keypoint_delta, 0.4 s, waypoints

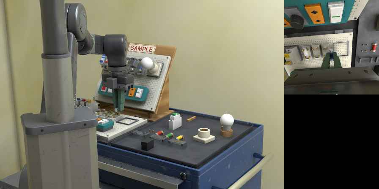R -94 473 1571, 0 100 -1, 81 0 -59, 10. Base. Camera 547, -1 26 96, 100 2 0

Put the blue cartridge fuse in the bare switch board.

R484512513508499494492500507 B500500500
